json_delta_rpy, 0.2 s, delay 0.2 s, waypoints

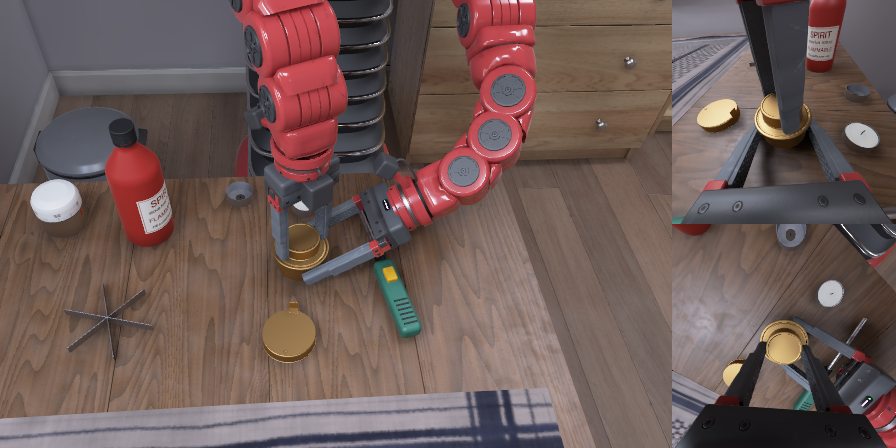R 673 -70 55, 1 0 -100, -53 85 -1, 50. L 668 -63 16, 15 -88 -45, -99 -16 0, 63. Camera 1193 -94 697, -64 8 -76, 8 100 4

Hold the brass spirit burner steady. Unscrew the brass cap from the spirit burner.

{"right": {"position": {"x": -2.6, "y": -2.1, "z": -1.0}, "rotation": {"roll": 0.1, "pitch": 0.3, "yaw": 53.3}, "grip": 0.52}, "left": {"position": {"x": 1.4, "y": 1.0, "z": -0.4}, "rotation": {"roll": 0.6, "pitch": 0.5, "yaw": 0.8}, "grip": 0.67}}
